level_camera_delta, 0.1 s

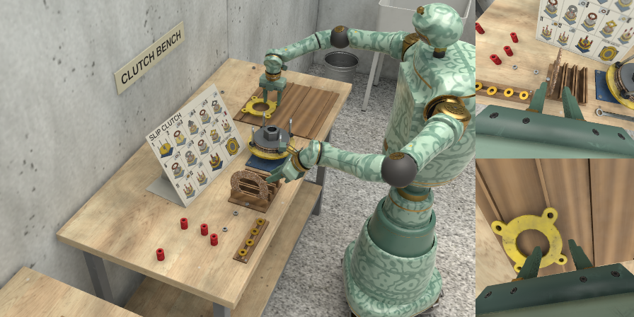R 147 1213 1894, 0 100 -1, 91 -1 -41, 53. L 110 1117 1275, -64 71 29, 42 0 91, 30. Base. Camera 1273, 0 63 78, 100 1 0

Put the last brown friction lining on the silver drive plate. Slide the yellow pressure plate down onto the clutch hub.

R500508500 L495507502 B500500500
